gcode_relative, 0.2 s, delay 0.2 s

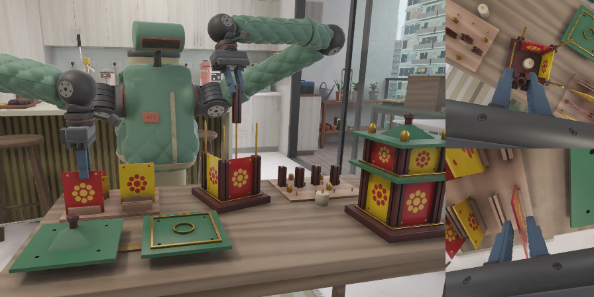R 658 -236 880, 0 0 -100, 100 -6 0, 20. L 571 192 1079, 44 11 -89, 24 -97 0, 21. Camera 1490 -108 1115, -94 26 -22, 27 96 1

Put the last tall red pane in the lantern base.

T1 G91 G1 X0.2 Y0.2 Z-0.5
T2 G91 G1 X0.3 Y-0.4 Z-42.6 A0.0 B0.0 C0.0 S0.0
